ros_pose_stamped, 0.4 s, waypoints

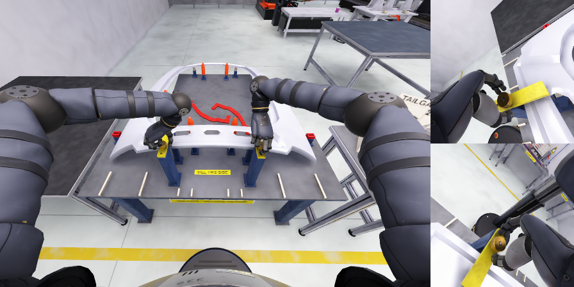R 527 -181 288, -1 2 -100, -99 -13 0, 44, tips 15 18 124, 23 77 125, 6 78 125, -10 41 66, -21 39 60. L 531 216 285, -1 0 -100, 15 -99 0, 44, tips 15 -18 124, 23 -78 126, 6 -77 125, -10 -40 66, -21 -39 59. Base. Head 0 50. Camera 128 1 774, 64 0 -77, 0 -100 0
right_pose: {position: {x: 0.5275, y: -0.1806, z: 0.2878}, orientation: {x: -0.752, y: 0.659, z: 0.009, w: 0.005}}
right_gripper: {position: 0.0445}
right_thumb: {thumb_x: 0.0153, thumb_y: 0.0180, thumb_z: 0.1244}
right_index: {index_x: 0.0235, index_y: 0.0772, index_z: 0.1255}
right_middle: {middle_x: 0.0065, middle_y: 0.0777, middle_z: 0.1248}
right_ring: {ring_x: -0.0101, ring_y: 0.0405, ring_z: 0.0660}
right_little: {little_x: -0.0215, little_y: 0.0389, little_z: 0.0596}
left_pose: {position: {x: 0.5307, y: 0.2157, z: 0.2846}, orientation: {x: -0.997, y: -0.074, z: 0.005, w: 0.000}}
left_gripper: {position: 0.0442}
left_thumb: {thumb_x: 0.0149, thumb_y: -0.0180, thumb_z: 0.1242}
left_index: {index_x: 0.0234, index_y: -0.0777, index_z: 0.1255}
left_middle: {middle_x: 0.0062, middle_y: -0.0766, middle_z: 0.1250}
left_ring: {ring_x: -0.0098, ring_y: -0.0402, ring_z: 0.0659}
left_little: {little_x: -0.0210, little_y: -0.0388, little_z: 0.0594}
base: {forward: 0.0000, left: 0.0000, turn_left: 0.000}
head: {pan: 0.001, tilt: 0.874}

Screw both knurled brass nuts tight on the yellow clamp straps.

right_pose: {position: {x: 0.5282, y: -0.1821, z: 0.2888}, orientation: {x: -0.804, y: 0.595, z: 0.003, w: 0.000}}
right_gripper: {position: 0.0311}
right_thumb: {thumb_x: 0.0147, thumb_y: 0.0234, thumb_z: 0.1237}
right_index: {index_x: 0.0235, index_y: 0.0690, index_z: 0.1255}
right_middle: {middle_x: 0.0065, middle_y: 0.0685, middle_z: 0.1257}
right_ring: {ring_x: -0.0101, ring_y: 0.0395, ring_z: 0.0664}
right_little: {little_x: -0.0214, little_y: 0.0397, little_z: 0.0600}
left_pose: {position: {x: 0.5319, y: 0.2160, z: 0.2891}, orientation: {x: -0.987, y: -0.159, z: 0.004, w: 0.002}}
left_gripper: {position: 0.0308}
left_thumb: {thumb_x: 0.0153, thumb_y: -0.0234, thumb_z: 0.1249}
left_index: {index_x: 0.0234, index_y: -0.0693, index_z: 0.1256}
left_middle: {middle_x: 0.0061, middle_y: -0.0685, middle_z: 0.1252}
left_ring: {ring_x: -0.0098, ring_y: -0.0402, ring_z: 0.0669}
left_little: {little_x: -0.0211, little_y: -0.0388, little_z: 0.0604}
base: {forward: 0.0001, left: 0.0000, turn_left: 0.000}
